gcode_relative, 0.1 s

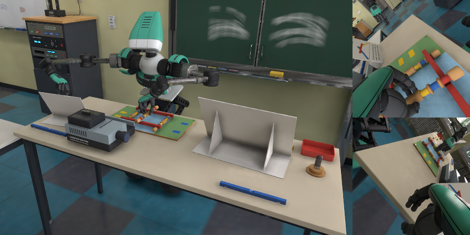R 583 -366 56, 20 6 -98, -25 97 1, 29, tips 15 25 125, 24 68 126, 7 68 126, -10 40 66, -21 39 59. L 504 238 48, 0 0 -100, -11 99 0, 16, tips 15 -30 124, 23 -61 126, 6 -62 125, -10 -43 56, -22 -41 51. Base. Camera 1723 1121 715, -79 -45 -42, -50 86 2

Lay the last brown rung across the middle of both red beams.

T1 G91 G1 X0.0 Y0.0 Z0.0 A0.0 B0.0 C0.0 S28.8
T2 G91 G1 X0.2 Y-0.1 Z-2.3 A0.0 B0.0 C0.0 S1.4
